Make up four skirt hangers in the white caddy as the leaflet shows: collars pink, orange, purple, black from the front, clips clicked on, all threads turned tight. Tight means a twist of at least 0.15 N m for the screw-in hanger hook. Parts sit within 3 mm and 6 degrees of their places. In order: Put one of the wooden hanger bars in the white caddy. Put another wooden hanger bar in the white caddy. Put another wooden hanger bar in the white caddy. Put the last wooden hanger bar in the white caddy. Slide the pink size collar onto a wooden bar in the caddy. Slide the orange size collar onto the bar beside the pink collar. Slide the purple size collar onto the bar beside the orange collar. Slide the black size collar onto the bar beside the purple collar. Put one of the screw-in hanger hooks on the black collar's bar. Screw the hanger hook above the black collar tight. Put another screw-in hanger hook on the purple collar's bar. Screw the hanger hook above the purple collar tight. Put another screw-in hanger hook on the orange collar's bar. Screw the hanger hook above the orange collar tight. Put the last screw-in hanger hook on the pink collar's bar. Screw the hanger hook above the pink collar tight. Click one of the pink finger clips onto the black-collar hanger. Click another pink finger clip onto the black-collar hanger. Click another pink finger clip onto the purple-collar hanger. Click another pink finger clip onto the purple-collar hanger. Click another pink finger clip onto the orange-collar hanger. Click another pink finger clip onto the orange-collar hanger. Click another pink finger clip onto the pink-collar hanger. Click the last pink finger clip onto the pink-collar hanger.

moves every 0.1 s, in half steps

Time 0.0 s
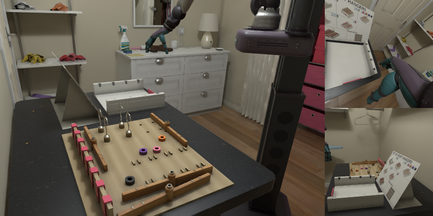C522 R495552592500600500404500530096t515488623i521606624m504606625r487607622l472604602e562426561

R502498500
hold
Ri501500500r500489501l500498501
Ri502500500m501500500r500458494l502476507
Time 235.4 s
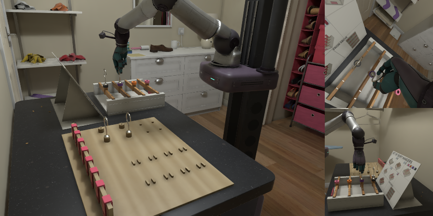C522 R446576563515592463466539585010t515529624i516564625m506544574r490540566l478539560e504487496

R506498502502622500500e484564459
hold
R502500502500508500500
R498492502500442500500
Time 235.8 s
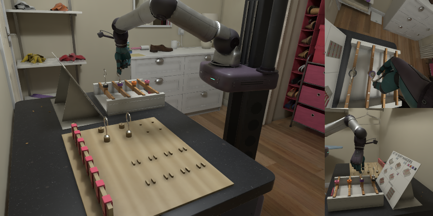C522 R446576563501592461497539592010t516529624i515564625m506544574r490540566l478539560e502494490

R498478500498392500500i499501500e516440535
R496464500500364500500t499499500i500501500e523422551
R498456498500352500500e527414565
R498454498500348500500e532414574
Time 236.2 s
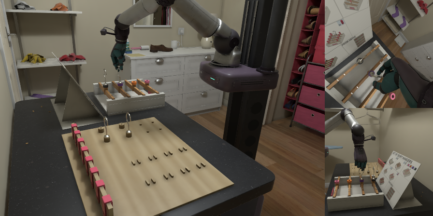C522 R446570563529592472435540564011t515529624i515565625m506544574r490540566l478539560e505482498

R498452496500348502500e530424578
R500458496500348502500e526438579
R500468496500348502500e520454577
R502480496500348502500e512470573
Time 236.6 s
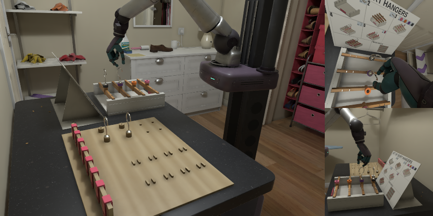C522 R446564563539592505409540490011t515528624i515565625m506544574r490540566l478539560e510471511

R504490496500346500500e504484568
R504494496498346500500e499494560
R506498498498348500500
R506506498498348500500
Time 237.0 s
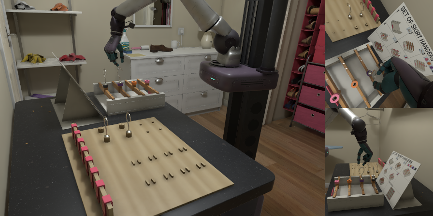C522 R446563564521592534451540422011t515528624i515565625m506544574r490540566l478539560e510469521

R508518500498348500500e488514535
R508536500498358500500e481522525
R506554500498380500500e477526517
R504552500498414500500e479524513
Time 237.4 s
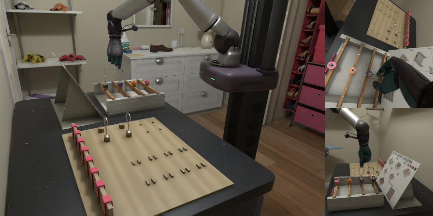C522 R446568563491592538521539410008t515528624i516559623m506544574r490540566l478539560e508471526

R504542506500452500500
R502528508
hold
hold
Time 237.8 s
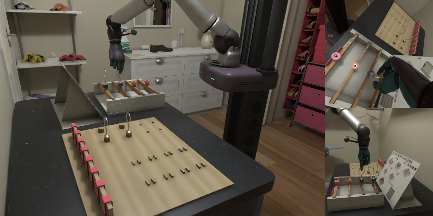C522 R446573564486592536533539414011t515528624i515565625m506544574r490540566l478539560e506473527

hold
R500510500500528500500
R498520500500560500500
R498520500500600500500
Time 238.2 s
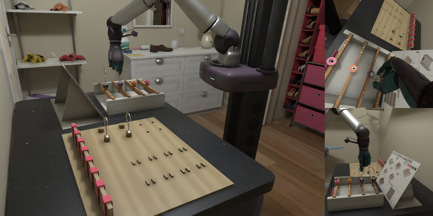C522 R446575564494592538516539409011t515528624i515565625m506544574r490540566l478539560e506474527

R498510502500626500500e497504480
R498502502500644500500e500500468
R496500502500650500500
R496500504500652500500
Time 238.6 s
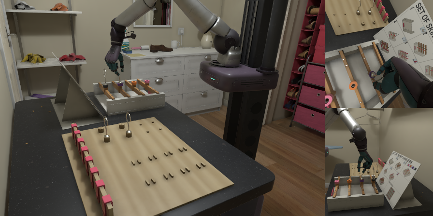C522 R446576564524592531444539427011t515528624i515564625m506544574r490540566l478539560e506474523

R498500504502652500500e503502446
R500500506502652500500
R500500506502652502500i499501501m501500500e498518426
R502500506502652502500t501501500
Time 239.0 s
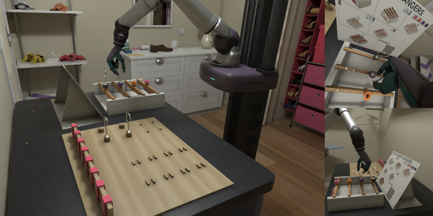C522 R447576564540592501408540497011t515528624i515564625m506544574r490540566l478539560e506475514

R502500506502652502500e489542412
R504500506500652500500
R504500506500652500500e483568415
R506500506500652500500i499502500
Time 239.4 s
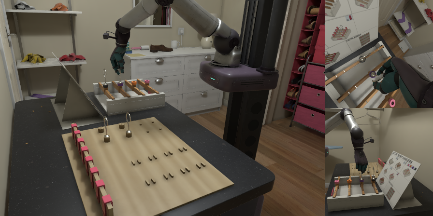C522 R446576563525592470440539569010t515529625i515564626m507544574r490540566l478539560e504482500

R506500504502650500500m499500500e482582431
R506500502502632498500
R506500502500602498500i499502500
R504500502500540498500i499502500
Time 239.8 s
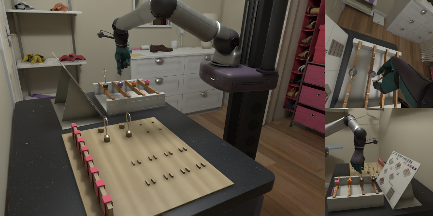C522 R446576563500592461501539592010t515529625i515564625m506544574r490540566l478539560e502494491

R502498502500474500500e500492506
R498486500500414500500
R496470500500376500500
R496458498500358500500i500501500e527414559
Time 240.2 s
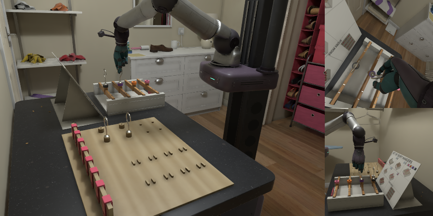C522 R446573563518592465459539582011t515529625i515566625m506544574r490540566l478539560e504488494

R498454498500350500500i500499500e530414569
R500454496500348500500e530422575
R500454496500348502500e528432579
R500462496500348502500e522446579
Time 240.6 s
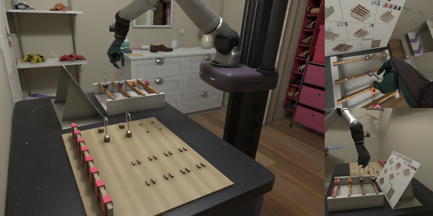C522 R447566563539592491411540520010t515529624i515565625m506544574r490540566l478539560e508475506

R502474496500346502500e514462575
R502486496500346502500e506478570
R504494496498348500500e499490564
R504496496498348500500
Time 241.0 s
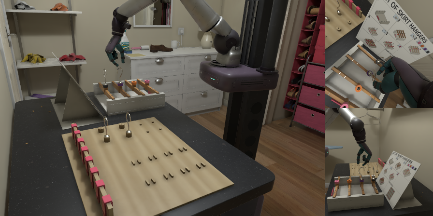C522 R446563564531592525428540443010t515529624i515565625m506544574r490540566l478539560e510469517

R506500498498348500500
R508512500498348500500e490510539
R508526500498352500500e484518529
R506546500498368500500e479524519
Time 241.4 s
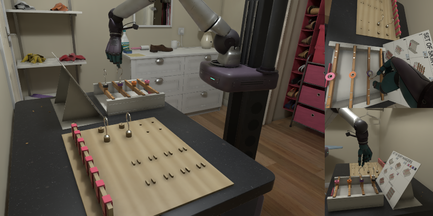C522 R446566564501592539498539408010t515529624i515564625m506544574r490540566l478539560e509470525

R504558500498398500500
R504560504500460500500
R502560508502526498500i499507502
R498528502502586500500i500502500
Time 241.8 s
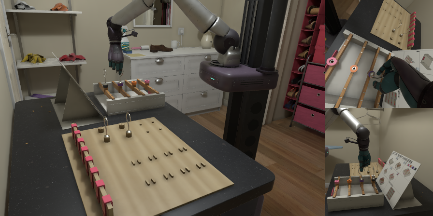C522 R446575564494592539516539409010t515529624i515564626m506544574r490540566l478539560e506474527

R498510500500624502500e499502480
R496500500500644502500e502498470
R496500504500652502500
R496500504500652500500
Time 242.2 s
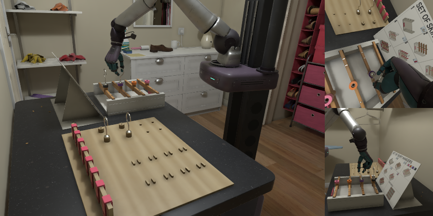C522 R446576564524592531444539427010t515529625i515565625m506544574r490540566l478539560e506474523

R498498504500652500500e501504446
R500498504500652500500
R500498504500652502500e496520424
R500498504502652502500
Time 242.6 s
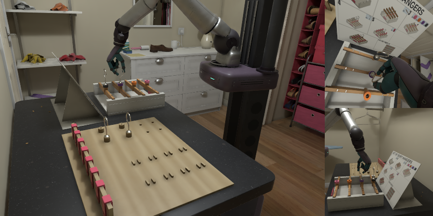C522 R447576564540592501408540497010t515529624i515565625m506544574r490540566l478539560e506475514

R502500504502652500500
R504500504502652500500e487556413
R506500504502652500500i499500501
R506498504502652500500e484578421
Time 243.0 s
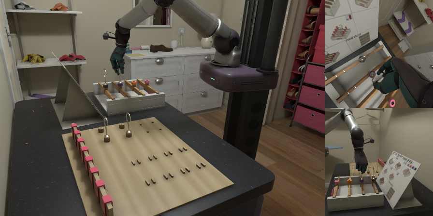C522 R446576563526592470440539570011t515529624i515565626m506544574r490540566l478539560e504483500

R506498504500648500500i499500500
R506498502500632500500m500499501
R504498502500604500500e486556469
R502500502502540500500t501500500
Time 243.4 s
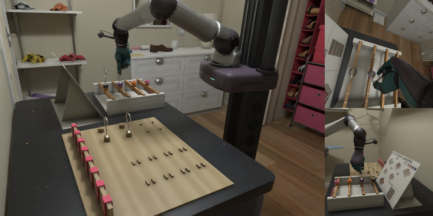C522 R446576563499592461501539592010t515529625i515565626m506543575r490540566l478539560e502494491

R500498502500474500500
R498486500502414500500m500501500
R498470500502376500500e524426537
R498458498508358506500e536408544
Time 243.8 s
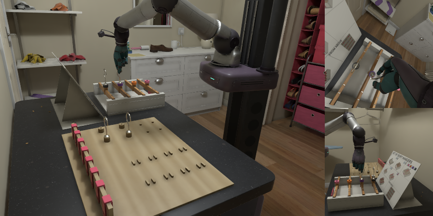C522 R446573563518592466458539582011t516529625i515565626m506544575r490540566l478539560e504489493

R498452498513350511500t499500500e545398556
R500450496513348517500e552392573
R502452498511348519500e553398593
R502462498505350522500e546418608
